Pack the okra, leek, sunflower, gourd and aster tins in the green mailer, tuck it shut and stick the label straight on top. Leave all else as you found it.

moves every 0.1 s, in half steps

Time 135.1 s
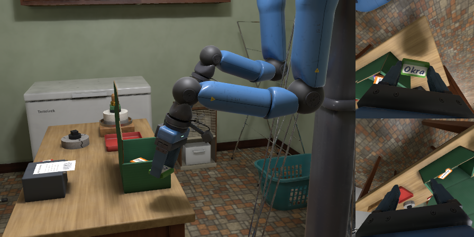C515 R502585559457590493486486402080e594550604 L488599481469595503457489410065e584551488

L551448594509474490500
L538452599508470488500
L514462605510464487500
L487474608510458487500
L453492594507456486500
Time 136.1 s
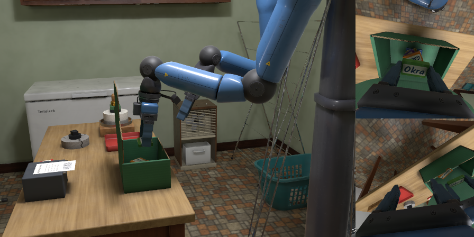C515 R502585560457590493485486402080e594550604 L471594522487599497519499402065e555546498

L475506508
L493500503500498500500
hold
hold
hold
hold
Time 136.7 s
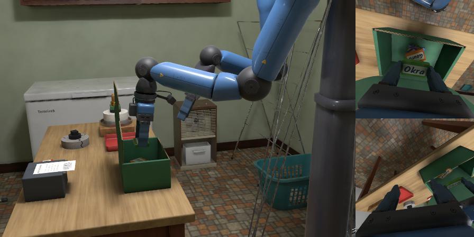C515 R502585560457590493485486402080e594550604 L469595523487599497521499402065e552545499

L501526497501500502500
L500552496
L500556496
L501546497
L501534497
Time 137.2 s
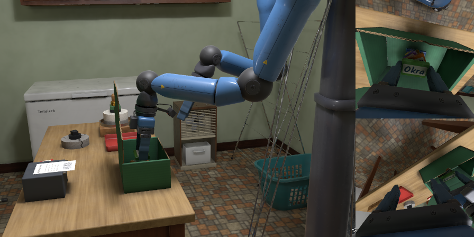C515 R502585560457590493486486402080e594550604 L469606522486599497521500402065e553545498

L500524500500500500515
L498512501
hold
hold
hold
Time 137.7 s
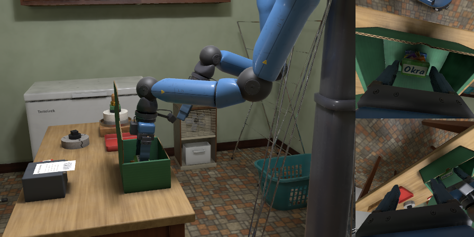C515 R502585560457590493486486402080e594550604 L469609522486599497521500402080e552545499

L502500499
hold
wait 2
R482492503493490503460 L500470500
R462482507484478509460 L498440501501502502460
R442470512478468514460 L493430499502516510460
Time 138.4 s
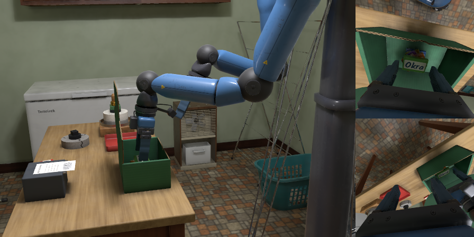C515 R498583560455588485494480402080e595550603 L469603522486599497521500402080e553545498

R428464515474460520500 L491438495501532517460
R417460515477452523462 L489458489499546524500
R412462513484446524500 L488476481500552530460
R411466511496444526500 L497468458500550535472
R413472511506444525500 L511448433500542537500
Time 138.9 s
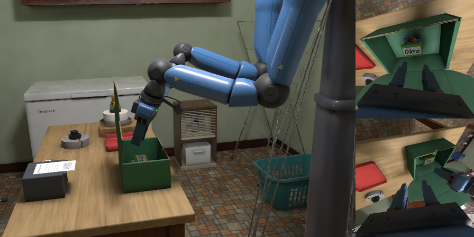C515 R475573564455573449543468416034e579551596 L467591517463592508479500402040e565549493

R421480508517446525500 L523436416501528534500
R426486505524448527500 L531430409501516532500
R432492503528448525500 L534426405502512530500
R437496501527448523500 L533428403502514525500
R443500498523446518500 L521436402500526522500
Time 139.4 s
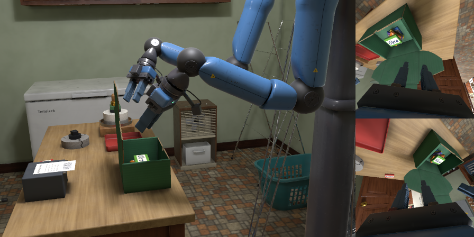C515 R455570566466575444584498446034e552547596 L475571492440578519461493408034e585551488

R449504498518442512500 L508446405501538517500
R457508496515440505500 L489472429501550508500
R465512493511440500500 L473500453498560496500
R473512494508442494500 L462520473495564489500
R482512494505448491500 L460530487493562483500
